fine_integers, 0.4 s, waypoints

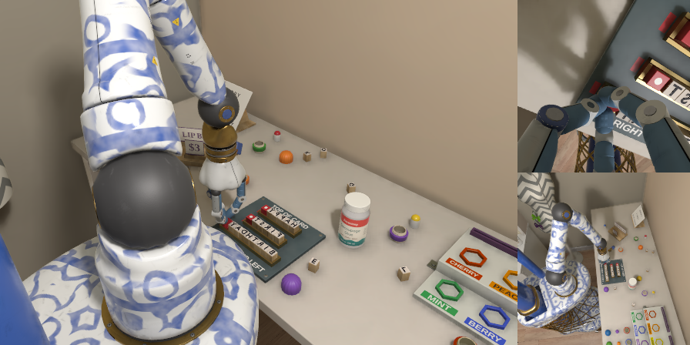R 374 84 772, -1 -1 -100, -36 -93 1, 0, tips 0 -5 147, 11 -3 148, -7 4 146. Base. Camera -235 -273 1361, 75 34 -56, 42 -91 0
37420,8425,77166,30787,-5817,-73,16,0,-517,14707,1059,-335,14779,-668,433,14580,0,0,0

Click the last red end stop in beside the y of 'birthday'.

37685,8598,76875,30800,-5828,-13,0,0,32,14455,-265,-180,14298,13,6,14294,5,-8,-1
